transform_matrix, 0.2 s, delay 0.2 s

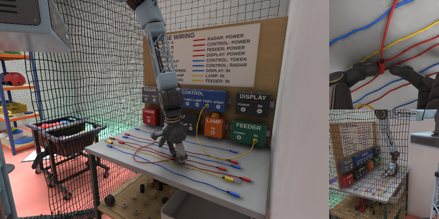R 551 155 8, 14 7 -99, 2 100 7, 20, tips 0 -23 157, 30 125 157, 0 21 160, -30 123 159. Base. Camera 228 -479 390, 38 90 -22, 92 -39 0
matrix: -0.990 0.022 0.143 0.551 0.032 0.997 0.069 0.155 -0.141 0.073 -0.987 0.008; gripper: 0.020; thumb: 0.000 -0.023 0.157; index: 0.030 0.125 0.157; middle: 0.000 0.021 0.160; ring: -0.030 0.123 0.159
base: 0.000 0.000 0.000

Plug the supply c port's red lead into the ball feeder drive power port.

matrix: -0.990 0.022 0.143 0.545 0.033 0.997 0.071 0.154 -0.141 0.075 -0.987 0.044; thumb: 0.000 -0.023 0.158; ring: -0.030 0.125 0.157
